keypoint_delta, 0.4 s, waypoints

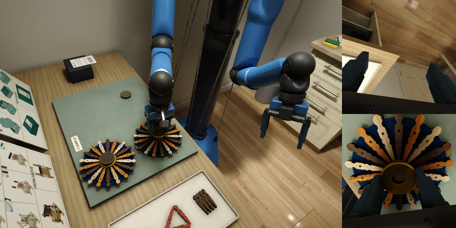R 1 618 513, 0 100 0, -92 0 -39, 53. L 381 492 398, 5 91 -40, 78 -29 -55, 94. Base. Camera 693, 6 72 70, 100 -8 0

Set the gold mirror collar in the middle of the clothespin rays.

R500503500490499496508499504 L500500500 B500500500
